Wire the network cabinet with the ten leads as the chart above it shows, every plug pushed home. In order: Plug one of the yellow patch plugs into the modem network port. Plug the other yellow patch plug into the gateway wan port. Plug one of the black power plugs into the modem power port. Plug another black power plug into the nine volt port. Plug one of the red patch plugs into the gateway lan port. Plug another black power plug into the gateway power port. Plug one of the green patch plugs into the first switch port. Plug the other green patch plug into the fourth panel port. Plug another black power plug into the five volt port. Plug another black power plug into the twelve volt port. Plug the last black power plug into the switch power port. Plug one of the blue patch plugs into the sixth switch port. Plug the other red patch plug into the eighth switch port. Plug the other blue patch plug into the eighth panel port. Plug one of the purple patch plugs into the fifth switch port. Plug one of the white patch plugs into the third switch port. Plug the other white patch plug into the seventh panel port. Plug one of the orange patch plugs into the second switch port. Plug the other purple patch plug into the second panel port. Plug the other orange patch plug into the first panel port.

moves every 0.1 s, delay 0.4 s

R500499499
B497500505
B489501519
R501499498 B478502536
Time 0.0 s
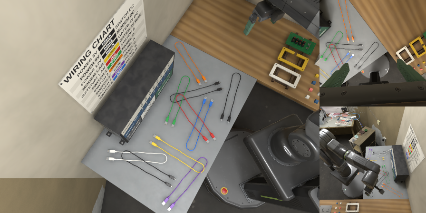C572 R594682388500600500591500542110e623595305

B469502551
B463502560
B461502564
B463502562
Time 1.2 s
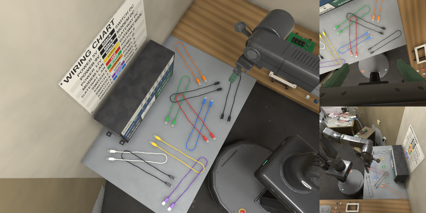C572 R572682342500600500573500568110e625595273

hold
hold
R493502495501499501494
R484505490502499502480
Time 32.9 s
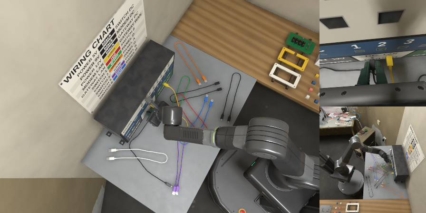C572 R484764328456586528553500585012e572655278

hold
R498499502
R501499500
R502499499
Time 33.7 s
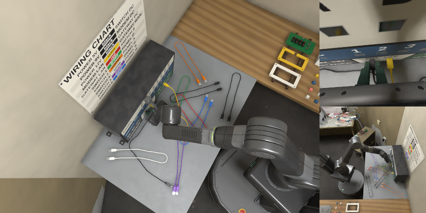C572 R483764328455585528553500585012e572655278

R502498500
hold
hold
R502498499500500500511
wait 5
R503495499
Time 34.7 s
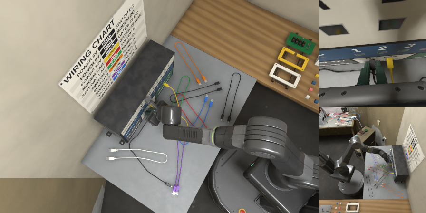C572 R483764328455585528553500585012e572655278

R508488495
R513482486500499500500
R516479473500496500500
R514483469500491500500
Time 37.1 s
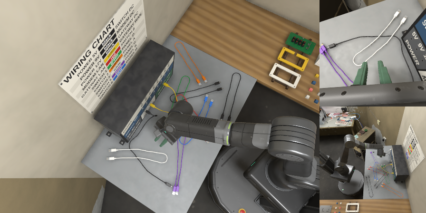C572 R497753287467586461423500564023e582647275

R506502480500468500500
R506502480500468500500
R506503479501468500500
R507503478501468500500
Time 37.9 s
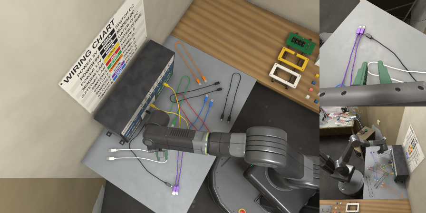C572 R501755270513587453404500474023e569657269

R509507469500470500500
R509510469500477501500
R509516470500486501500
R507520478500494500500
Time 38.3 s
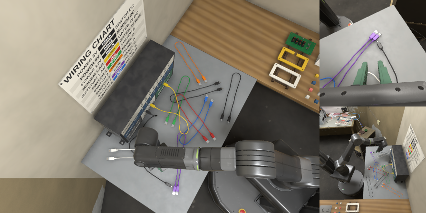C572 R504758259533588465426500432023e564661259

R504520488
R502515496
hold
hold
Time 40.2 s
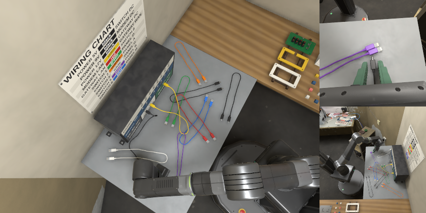C572 R507776245543587475451500413023e557670250

hold
hold
hold
hold
hold
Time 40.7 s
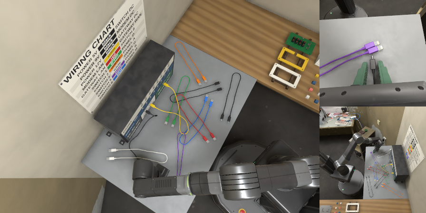C572 R507777245544586475451500413023e556671250

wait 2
R501490500
R500479503
R495471513500501500500
R490470522500505500500
R488479526500515500500
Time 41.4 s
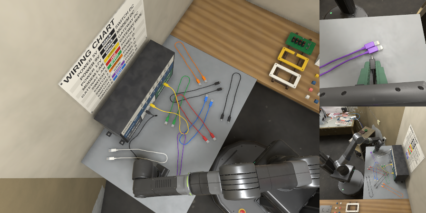C572 R507777245544586475451500413012e557670250

R489490525500525500500
R491496522500531500500
R492496519500532500500
R493496516500532500500
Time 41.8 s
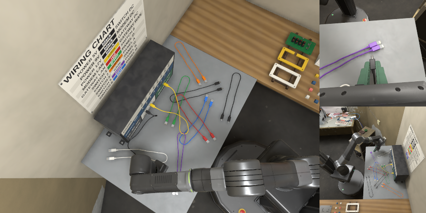C572 R504765251542587473446500416012e559667255

R494497515500532500500
R494497514500532500500
R494497514500532501500
R495497513500531501500
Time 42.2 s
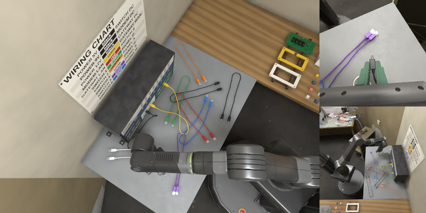C572 R500763260526586457414500448012e562663265

R495497513500531500500
R495497512500532500500
R495498513500532500500
R495497513500532501500
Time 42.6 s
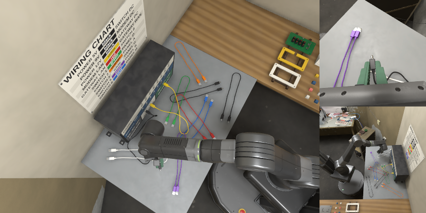C572 R496763267500586449400500500012e568657270

R495497512500532501500
R495497512500532500500
R495497512500531500500
R495498512501531500500
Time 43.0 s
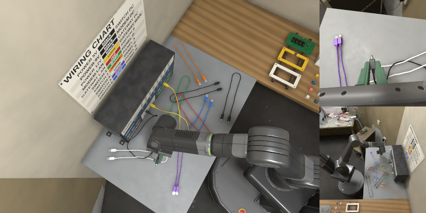C572 R494762272480586453409501540012e575652271

R496497512501532500500
R495497512500532500500
R495497513500531501500
R496498511500525501500
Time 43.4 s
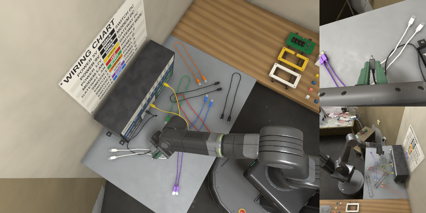C572 R491761277460586467437501578012e580647269

R497498508500520500500
R498498507501517500500
R498498507501516500500
R497497508500516500500
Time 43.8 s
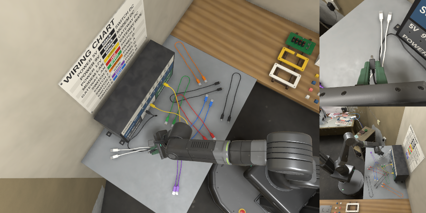C572 R489760283449586490482500598012e582646265

R497498509500516500500
R497498509500516501500
R496498509500517501500
R494497513500522501500
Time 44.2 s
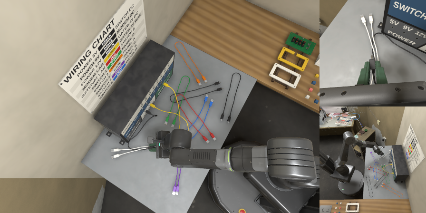C572 R487760285449586502503500600012e581646262

R492497518500526501500
R490498521500521500500
R488501522500513500500
R485507519500507501500
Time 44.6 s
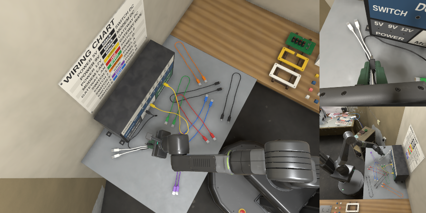C572 R485759291452586517533500595012e579647261

R484512515
R485510511
R488505508
R493501504
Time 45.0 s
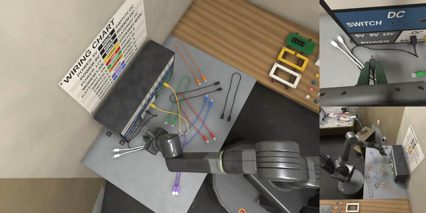C572 R480760298456586527552500585012e573652263

hold
hold
hold
R499499502501499501500
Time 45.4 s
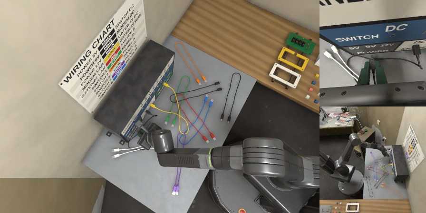C572 R474764303456586527553500585012e568657265

R496499504
R495499505501500501500
R495499504
R496498503
R496498503
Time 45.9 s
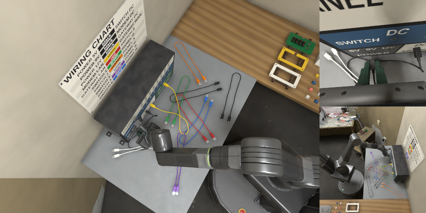C572 R473764304455585528553500585012e568657266

R494498504
R493498505
R492498506
R491498506
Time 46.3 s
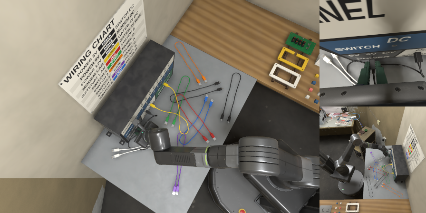C572 R471764305456585528553500585012e567658266

hold
hold
R499499502
R502499500
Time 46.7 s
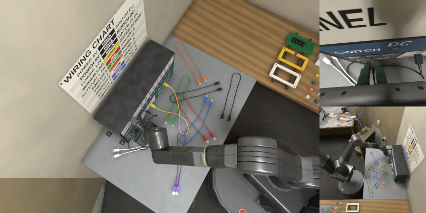C572 R470764306457586528553500585012e565660266

R503498499
hold
R502498500
hold
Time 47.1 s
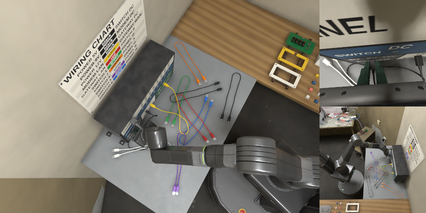C572 R470764306456585528553500585012e566659266

R502498500500500500511
hold
hold
hold
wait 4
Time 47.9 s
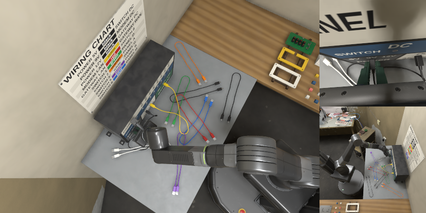C572 R470764306455585528553500585012e566659266

R502498499
R506492498
R513484496
R527479494500497500500
R537480494500494500500
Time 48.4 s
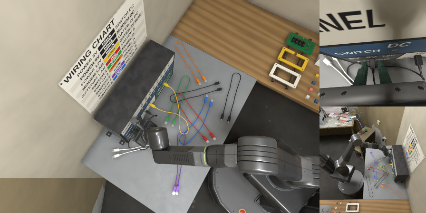C572 R470764305455585528553500585023e566659266

R535486497500490500500
R527493499500487500500
R523497500500485500500
R523497500500485499500
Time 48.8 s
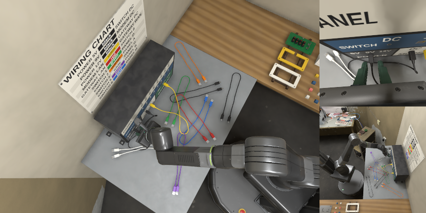C572 R478757303454585527550500587023e576650265

R521497501500485499500
R519498500500484499500
R518498500500484499500
R518497500500484499500
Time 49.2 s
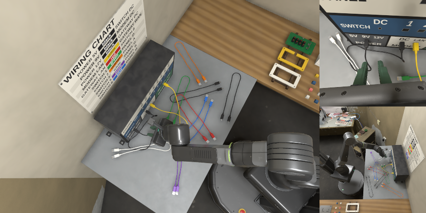C572 R489755303450585517532500595023e584644267

R517497500500483500500
R516498500500483500500
R516498500500484499500
R516498499500483499500
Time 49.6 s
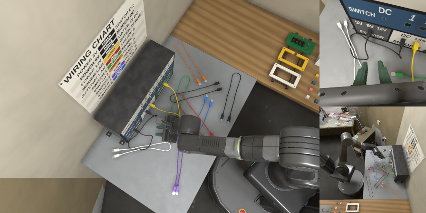C572 R497754303448585506510499600023e590641270

R520498499500477499500
R525498500500471499500
R527499500500468499500
R528500500500467499500
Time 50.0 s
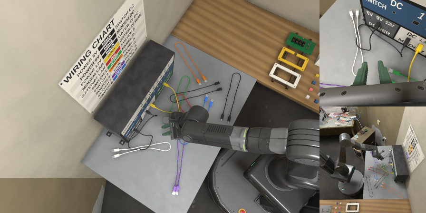C572 R504753303449585493486499599023e594639273

R527501500500467499500
R527501500500467499500
R527502500500467500500
R527502500501468500500
